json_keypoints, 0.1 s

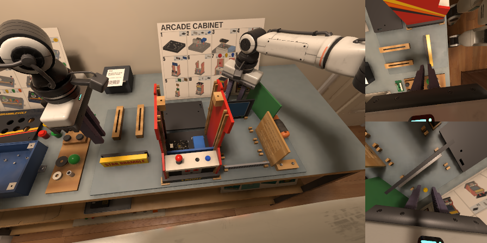R 588 -283 33, 0 0 -100, 73 69 0, 36. L 407 188 153, 0 0 -100, -100 3 0, 12. Base. Head -8 54. Camera 142 -10 546, 58 -8 -81, -14 -99 0
{"right": {"points": [588.1, -283.5, 153.2, 567.9, -302.5, 33.1, 608.6, -264.2, 33.2]}, "left": {"points": [407.4, 188.1, 272.8, 391.1, 188.1, 152.9, 423.0, 187.0, 152.8]}, "base": [0.0, 0.0, 0.000], "head": [-0.139, 0.942]}

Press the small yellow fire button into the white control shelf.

{"right": {"points": [588.2, -283.4, 153.4, 581.3, -290.2, 33.4, 595.8, -276.5, 33.5]}, "left": {"points": [407.4, 188.2, 272.8, 391.1, 188.2, 152.9, 423.0, 187.1, 152.8]}}
